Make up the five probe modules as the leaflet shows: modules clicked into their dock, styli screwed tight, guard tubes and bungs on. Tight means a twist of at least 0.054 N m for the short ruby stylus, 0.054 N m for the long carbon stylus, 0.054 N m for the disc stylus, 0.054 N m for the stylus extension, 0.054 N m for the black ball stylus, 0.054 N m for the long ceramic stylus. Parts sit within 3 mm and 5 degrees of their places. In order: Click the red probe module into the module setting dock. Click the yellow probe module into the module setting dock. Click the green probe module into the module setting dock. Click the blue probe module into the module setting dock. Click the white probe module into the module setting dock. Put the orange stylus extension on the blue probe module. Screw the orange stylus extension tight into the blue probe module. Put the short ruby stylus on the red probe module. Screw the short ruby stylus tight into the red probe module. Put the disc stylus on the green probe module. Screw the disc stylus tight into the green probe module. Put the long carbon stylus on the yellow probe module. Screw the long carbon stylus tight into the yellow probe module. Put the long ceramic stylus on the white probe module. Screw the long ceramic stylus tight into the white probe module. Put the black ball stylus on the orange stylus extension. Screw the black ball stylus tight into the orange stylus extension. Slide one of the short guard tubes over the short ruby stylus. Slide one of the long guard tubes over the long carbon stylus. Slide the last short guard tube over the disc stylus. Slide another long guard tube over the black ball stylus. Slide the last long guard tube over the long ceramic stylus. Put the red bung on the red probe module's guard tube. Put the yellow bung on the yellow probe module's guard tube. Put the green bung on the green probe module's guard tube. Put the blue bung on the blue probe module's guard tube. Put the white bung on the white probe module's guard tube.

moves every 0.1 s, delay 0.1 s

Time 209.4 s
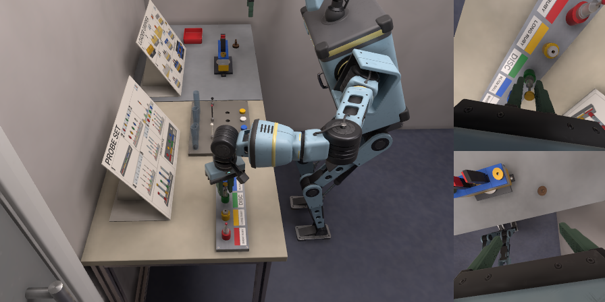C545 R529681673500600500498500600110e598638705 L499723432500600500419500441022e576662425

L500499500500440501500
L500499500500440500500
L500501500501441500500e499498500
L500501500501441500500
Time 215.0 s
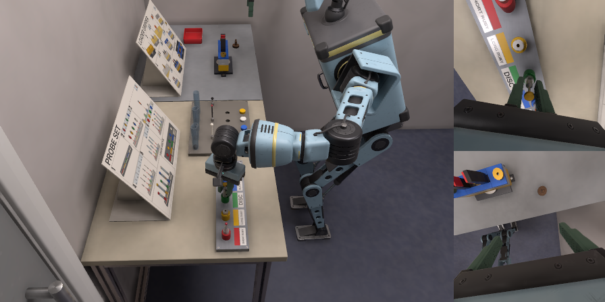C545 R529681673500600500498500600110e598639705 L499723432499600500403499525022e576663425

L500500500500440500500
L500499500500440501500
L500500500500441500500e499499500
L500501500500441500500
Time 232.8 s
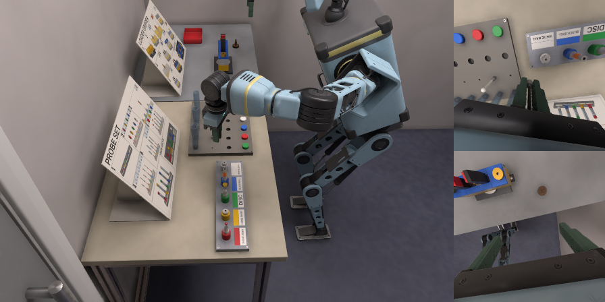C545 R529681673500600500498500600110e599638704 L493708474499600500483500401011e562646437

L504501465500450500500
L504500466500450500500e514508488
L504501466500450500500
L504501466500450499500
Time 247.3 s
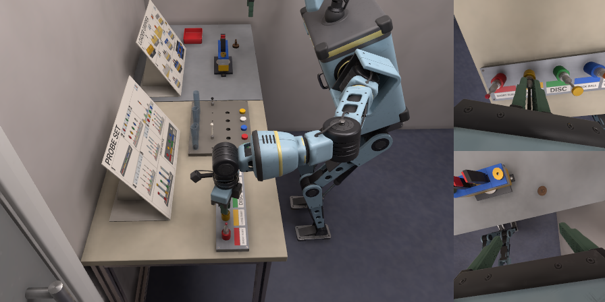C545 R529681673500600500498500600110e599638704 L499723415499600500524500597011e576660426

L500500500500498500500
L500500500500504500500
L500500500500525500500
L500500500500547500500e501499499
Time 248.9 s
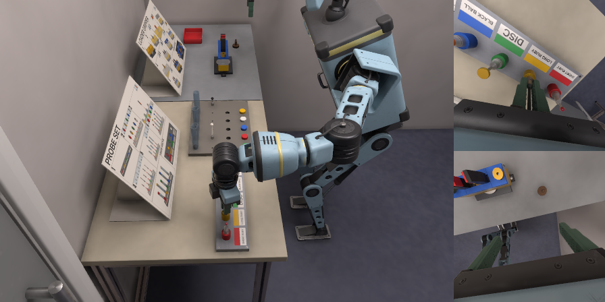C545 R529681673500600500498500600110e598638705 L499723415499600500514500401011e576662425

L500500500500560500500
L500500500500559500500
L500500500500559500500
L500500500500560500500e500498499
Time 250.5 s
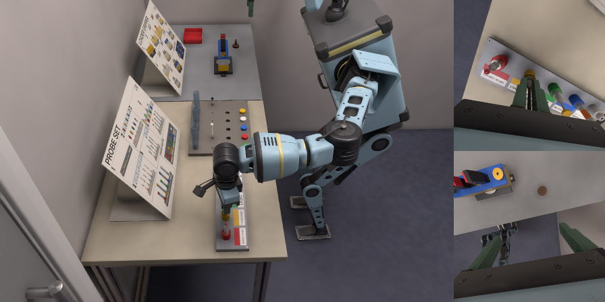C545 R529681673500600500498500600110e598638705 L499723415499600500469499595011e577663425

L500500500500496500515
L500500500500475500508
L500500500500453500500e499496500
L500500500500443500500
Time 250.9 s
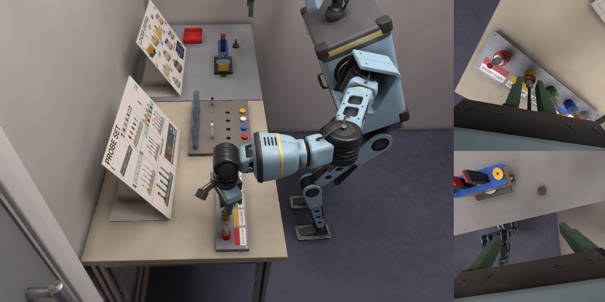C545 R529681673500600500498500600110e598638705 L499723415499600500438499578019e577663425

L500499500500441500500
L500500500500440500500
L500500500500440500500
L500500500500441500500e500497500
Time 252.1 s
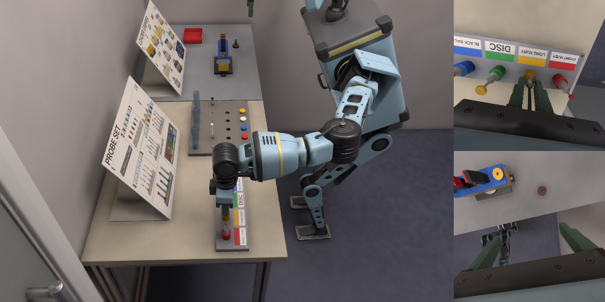C545 R529681673500600500498500600110e598638705 L499723415499600500517500402019e576662425

L500500500500440500500e499497500
L500500500500441500500
L500500500500441500500
L500500500500440500500
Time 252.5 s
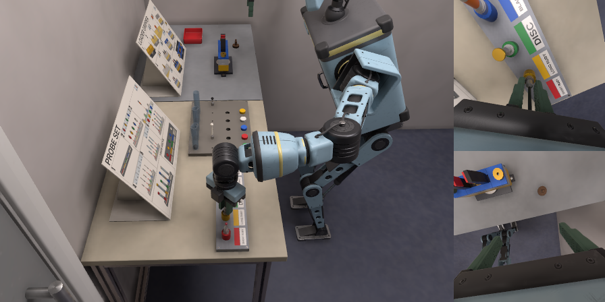C545 R529681673500600500498500600110e598638705 L499723415499600500587501451019e576661425

Re500500499 L500500500500440500500e500497500
L500500501500441500500
L500499501500441500500
L500500500500440500500
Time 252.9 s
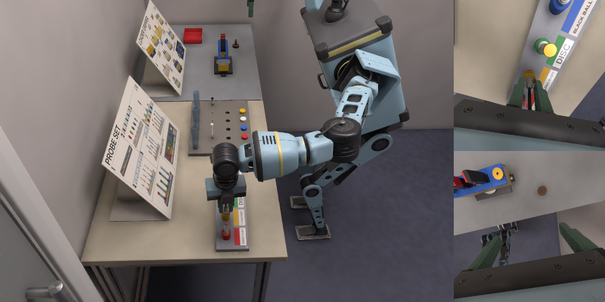C545 R529681673500600500498500600110e599638704 L499723415499600500593501536019e576661425

L500501499500440500500e499498500
L500500500500440500500
L500499501500445500481
L500501500500465500500
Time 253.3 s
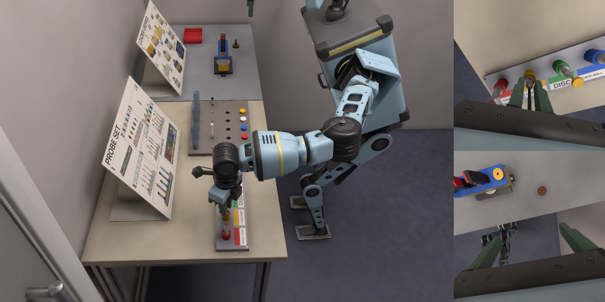C545 R529681673500600500498500600110e599638704 L499723415499600500533500594013e576660426

L500500500500487500500
L500500500
L500500500500504500500
L500500500500525500500
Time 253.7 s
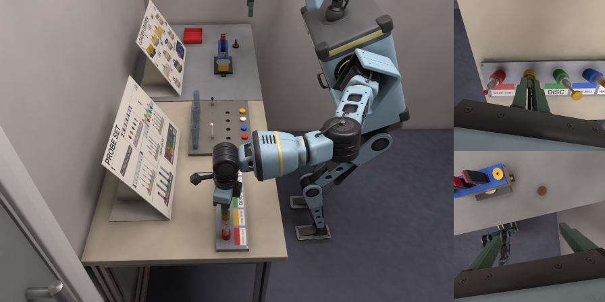C545 R529681673500600500498500600110e599638704 L499723415499600500524500597011e576661426

Re500500499 L500500500500547500500e500498500
L500500500500557500500
L500500500500559500500
L500500500500560500500
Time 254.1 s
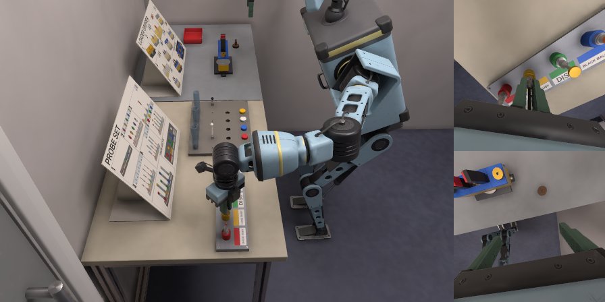C545 R529681673500600500498500600110e599638704 L499723415499600500585501553011e576661426

L500500500500560500500
L500500500500559500500e499500499
Re499503501 L500500500500559500500
L500500500500560500500
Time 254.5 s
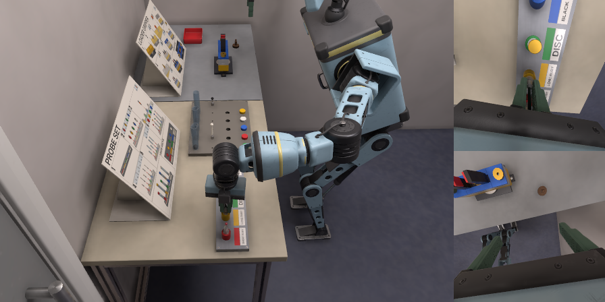C545 R529681673500600500498500600110e599638704 L499723415499600500595501468011e576661425

L500500500500560500500
L500500500500559499500e499499500
L500500500500559499500
L500500500500560500500
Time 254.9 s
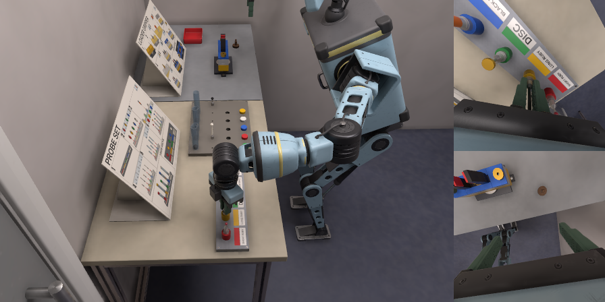C545 R529681673500600500498500600110e599638705 L499723415499600500536500407011e576661425

L500500500500560500500
L500500500500560500500
L500500500500559499500e499498500
L500500500500559499500
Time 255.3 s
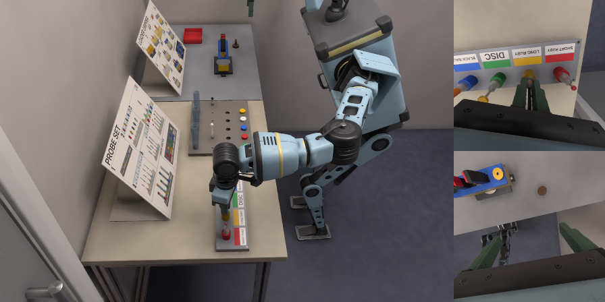C545 R529681673500600500498500600110e598638705 L499723415499600500450499413011e576662425

L500500500500559500500
L500500500500560500500
L500500500500560500500
L500500500500560500500e500497499
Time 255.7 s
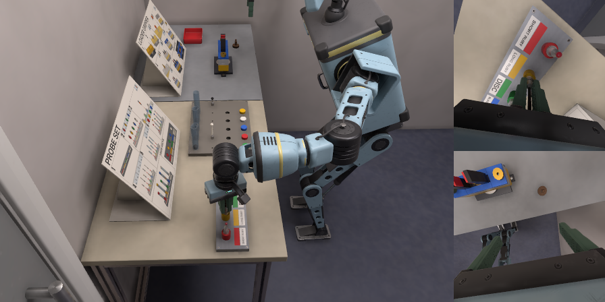C545 R529681673500600500498500600110e599638705 L499723415499600500401499484011e577663425

L500500500500560500500
L500500500499559500500
L500500500499559500500
L500500500500560499500
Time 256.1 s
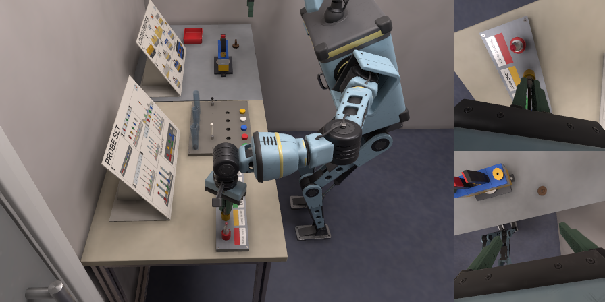C545 R529681673500600500498500600110e598639704 L499723415499600500425499566011e577663425

L500500500500556499500
L500500500500535500500
hold
L500500500500502500500
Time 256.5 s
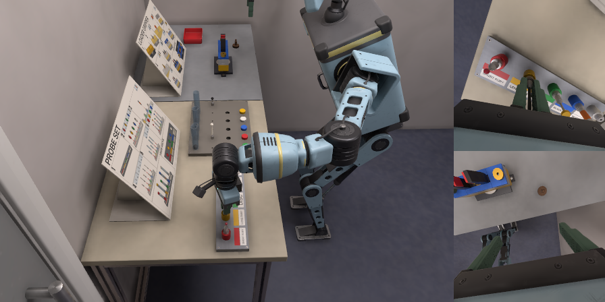C545 R529681673500600500498500600110e598639704 L499724415499600500469499595011e576664425

hold
hold
L500500500500476500515e501496500
L500500500500453500507
L500499500500443500500
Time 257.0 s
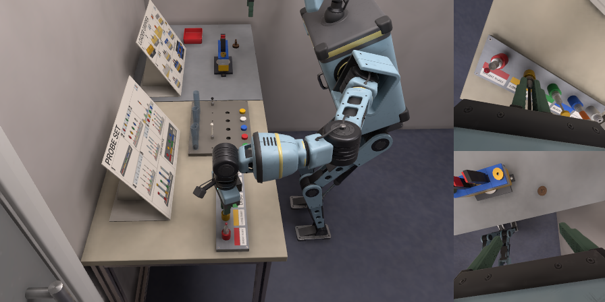C545 R529681673500600500498500600110e598638704 L499723415499600500448499585024e576663425

L501500500500443500500
L500500500500443500500
L500500500500442500500e500497500
L500500500500442501500
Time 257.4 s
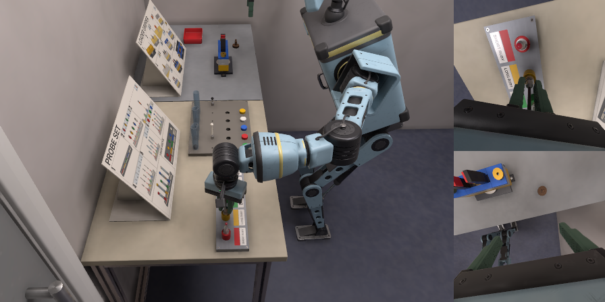C545 R529681673500600500498500600110e599638705 L499723415499600500402499517018e576663425

L500500500500443501500
L501501499500443500500
L500500500500443500500
L499500500500442500500e500496500
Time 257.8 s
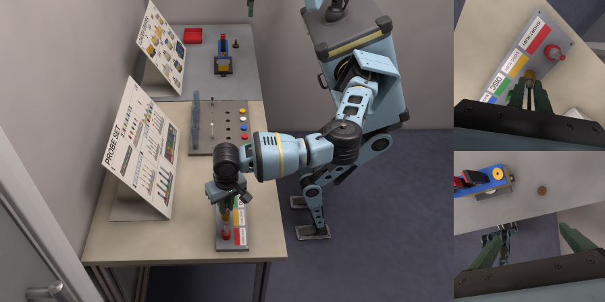C545 R529681673500600500498500600110e598638705 L500724415499600500422499437018e577663425

L500500500500442500500
L500499500500443500500
L500500500500443500500
L500500500500443501500
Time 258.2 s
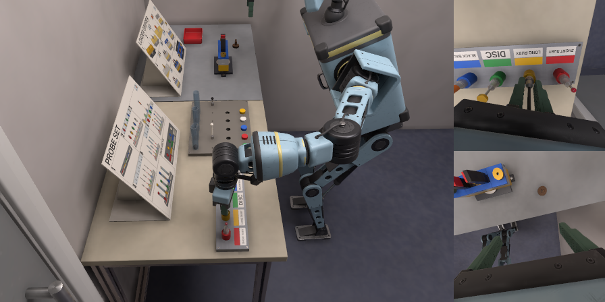C545 R529681673500600500498500600110e598639705 L499723415500600500496500400018e576662425

L500500500500442501500e501498499
L500500500500442500500
L500500500500443500500
L500501500500443500500e500498499
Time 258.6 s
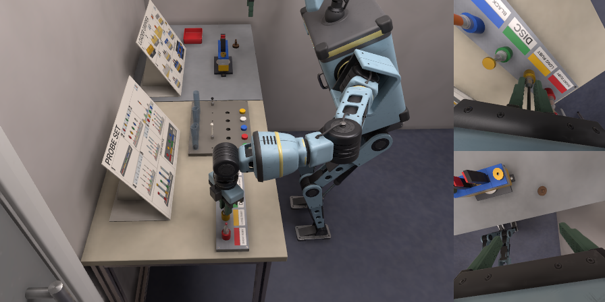C545 R529681673500600500498500600110e599638705 L499723415499600500573500431018e576662425

L500500500500443500500
L500499500500442500500
L500500500500442500500
L500500500500443500500e500497500
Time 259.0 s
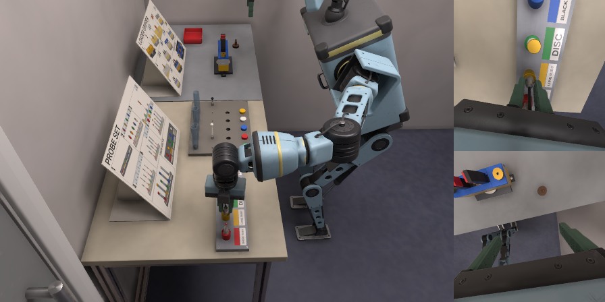C545 R529681673500600500498500600110e598638705 L499723415500600500600500509018e576661425

L500500500500443500500
L500500501500443501500
L500501501500446500492
L500500500500466500500
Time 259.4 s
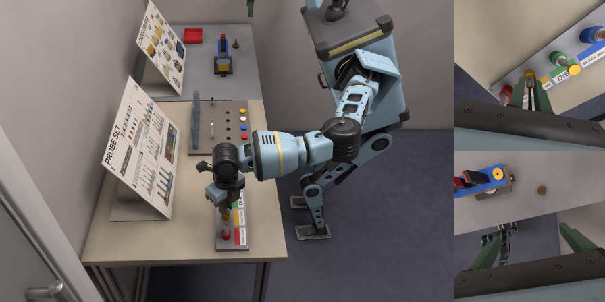C545 R529681673500600500498500600110e598638705 L499723415499600500559501580018e576661425

L500500500500487500495
hold
L500500500500504500500
Re500500499 L500500500500524500500e500497500
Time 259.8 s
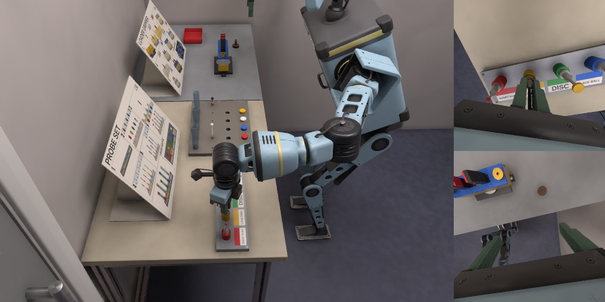C545 R529681673500600500498500600110e599638705 L499723415499600500542500591011e576661425

L500500500500545500500
L500500500500556500500
L500500500500557500500
L500500500500557500500
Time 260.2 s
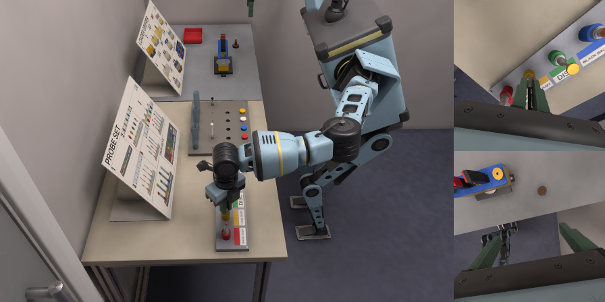C545 R529681673500600500498500600110e599638704 L499723415499600500589501546011e576661425

L500500500500558500500e500500499
L500500500500558500500
L500500500500557500500
L500500500500557500500
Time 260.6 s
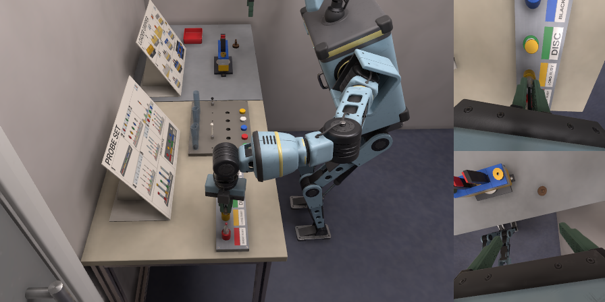C545 R529681673500600500498500600110e599638704 L499723415499600500593501464011e576662425

L500501500500558500500e499500500
Re499503501 L500501500500558499500
L500501500500557499500e499499500
L500501500500557500500
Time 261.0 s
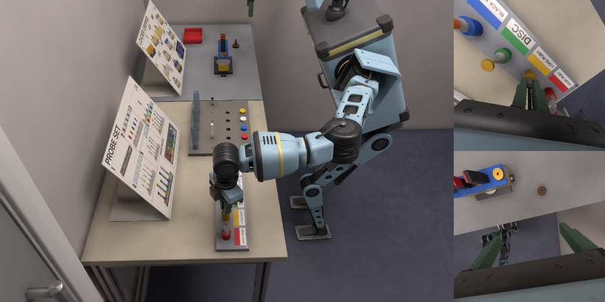C545 R529681673500600500498500600110e598639705 L499724415499600500534500406011e576662425

L500501500500558500500
L500501500500558500500
L500501500500557499500
L500501500500557499500e499498500
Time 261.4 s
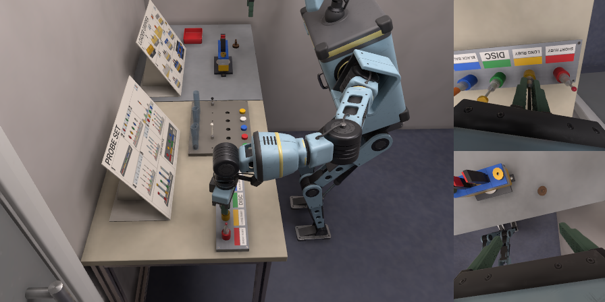C545 R529681673500600500498500600110e598639705 L499724415499600500452499412011e577663425

L500501500500558500500
L500501500500558500500
L500501500500558500500
L500501500500558499500
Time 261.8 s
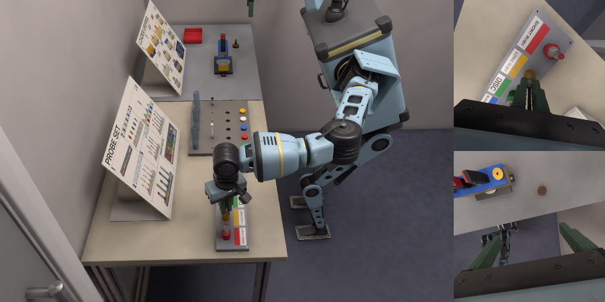C545 R529681673500600500498500600110e598639705 L499724415499600500402499478011e577663425

L500501500500558499500e499498500
L500501500500558500500
L500501500500557500500
L500501500500557500500
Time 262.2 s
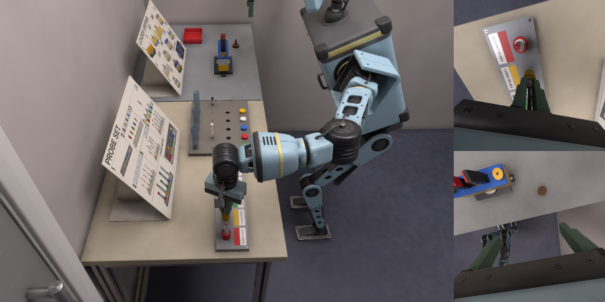C545 R529681673500600500498500600110e598639705 L499724415499600500419499559011e577663425

L500501500500554500500
L500501500500535500500
hold
hold
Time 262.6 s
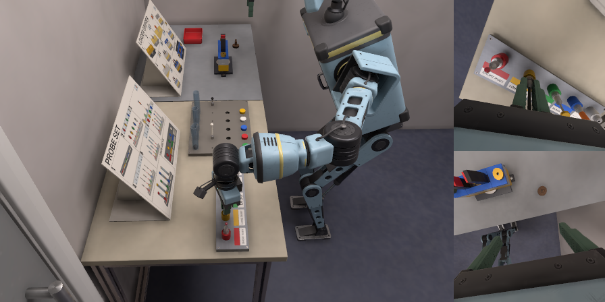C545 R529681673500600500498500600110e598639705 L499724415499600500468499595011e577664425

hold
L500501500500500500515
L500501500500500500514
hold
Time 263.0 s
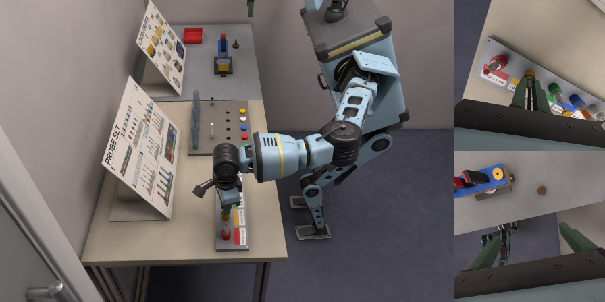C545 R529681673500600500498500600110e598639705 L499724415499600500469499595026e577664425

hold
L500493500
L500480500
L500465500e500488501
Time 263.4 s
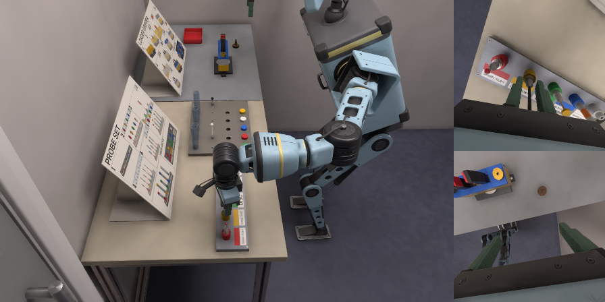C545 R529681673500600500498500600110e598639705 L499720415499600500469499595025e577663425

L500454500e500483503
L499449502
L499449506
L497455518500502500500
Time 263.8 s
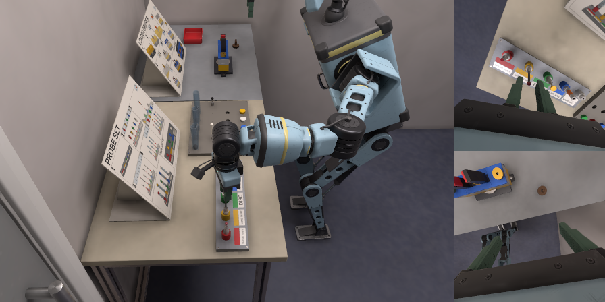C545 R529681673500600500498500600110e598639705 L499699416499600501469499595025e576656426

L495472534500503499500
L493489546500504499500
L492502551500505500500
L492509552500505500500e492497505
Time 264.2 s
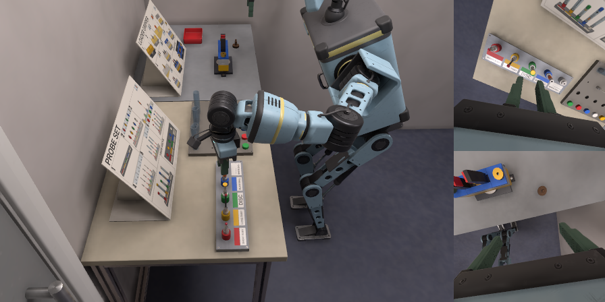C545 R529681673500600500498500600110e598639705 L497692434499600500474500597025e573653428

L493510552500505500500e489494507
L492510553500505500500
L492511553501505500500
L492510553501505500500
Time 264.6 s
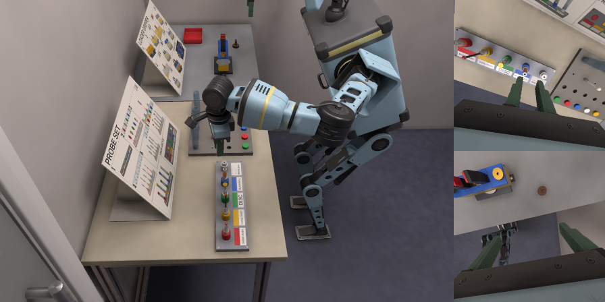C545 R529681673500600500498500600110e598639705 L494697457499600500482500598025e567651432

L493510552501505500500
L493510552500505500500
L492510552500505500500e477494520
L492510553501505500500
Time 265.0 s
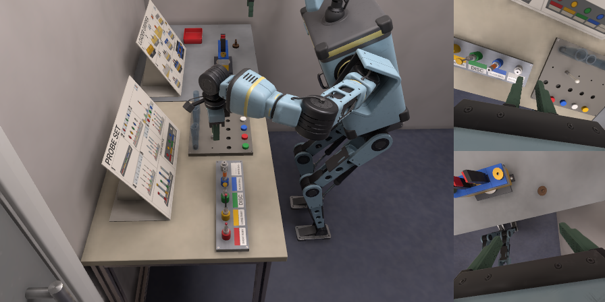C545 R529681673500600500498500600110e598639705 L491701479499600500489500599025e557650439

L492510553501505500500
L493512550501505500500
L493517545500504500500
L495524535500503500500
